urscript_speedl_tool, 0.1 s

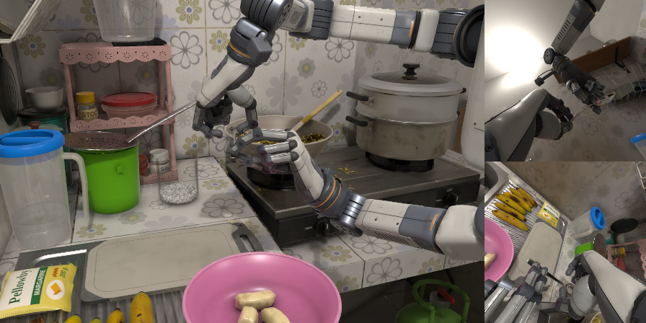R -17 210 685, 25 94 25, -97 24 8, 12, tips 17 28 107, 17 67 108, 6 43 74, -10 40 66, -21 40 59. L -6 217 621, -100 -3 -4, -4 99 13, 0, tips 15 -40 125, 24 -54 125, 6 -53 125, -10 -42 56, -22 -41 51. Camera 455, 0 35 94, 100 0 0

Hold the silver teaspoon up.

speedl(in_tool([-0.005, -0.002, -0.075, 0.03, 0.02, 0.09]), a=5) # right
rq_move(137) # right
set_thumb([0.009, -0.079, 0.082]) # right
set_index([-0.012, 0.111, 0.051]) # right
set_middle([0.000, 0.000, 0.000]) # right
set_ring([0.000, 0.000, 0.000]) # right
set_little([0.000, 0.000, 0.000]) # right
speedl(in_tool([0.000, 0.000, 0.000, 0.00, 0.00, 0.00]), a=5) # left
rq_move(255) # left
set_thumb([0.000, 0.000, 0.000]) # left
set_index([0.000, 0.000, 0.000]) # left
set_middle([0.000, 0.000, 0.000]) # left
set_ring([0.000, 0.000, 0.000]) # left
set_little([0.000, 0.000, 0.000]) # left
